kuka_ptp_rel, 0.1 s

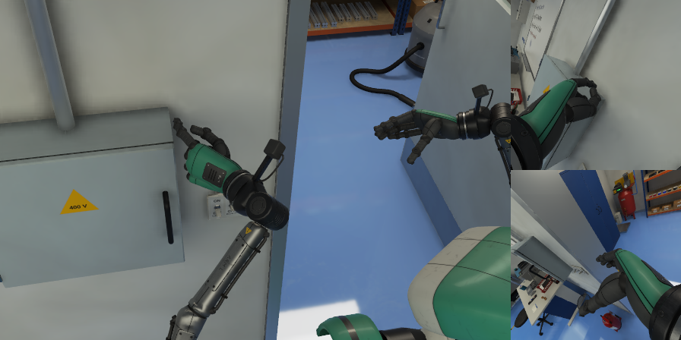R joints 65 27 -20 103 -96 83 -112, 454 -25 1420, -25 86 -44, 97 25 -7, 96, tips 15 -12 123, 21 106 124, 4 106 125, -13 107 122, -28 104 102. L joints 51 86 0 132 42 -86 120, 417 386 1531, 96 -12 -26, -20 -94 -29, 0, tips 33 -78 95, 29 -110 121, 5 -40 64, -10 -38 59, -22 -37 55. Torso joints 391. Camera -412 483 2251, 70 -16 -69, -20 -98 3

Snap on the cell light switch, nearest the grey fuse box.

R: PTP_REL {A1 -0.12, A2 0.08, A3 0.07, A4 0.33, A5 0.01, A6 0.00, A7 0.16}
L: PTP_REL {A1 -7.04, A2 -0.84, A3 0.73, A4 2.09, A5 -8.80, A6 2.77, A7 2.28}
